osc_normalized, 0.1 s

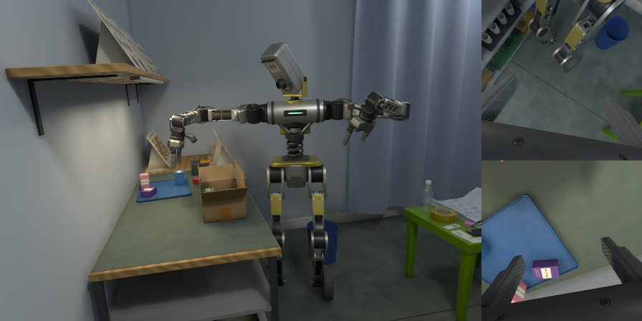R 346 -589 196, 1 -18 -98, 100 9 -1, 98. L 323 254 275, -40 -31 -87, -61 79 0, 110. Base. Camera 1805 -36 556, -96 -15 -23, -14 99 -6

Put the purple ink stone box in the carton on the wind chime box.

[-0.049, -0.130, -0.059, -0.044, -0.005, -0.022, -0.77, 0.000, 0.000, 0.000, 0.000, 0.000, 0.000, -1.00, 0.000, 0.000, 0.000]
